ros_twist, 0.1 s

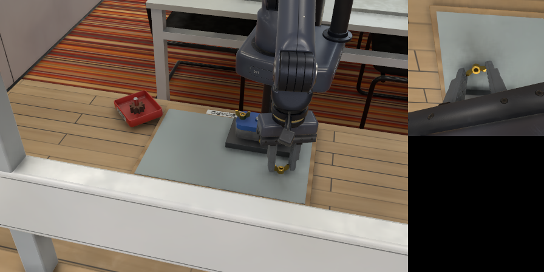R 584 147 875, 1 0 -100, 47 -88 0, 34. Camera 1337 273 1544, -73 -29 -62, -37 93 0

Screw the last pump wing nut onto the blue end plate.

twist: {linear: {x: -0.002, y: -0.003, z: -0.018}, angular: {x: 0.00, y: 0.00, z: 0.00}}
gripper: {position: 0.020}
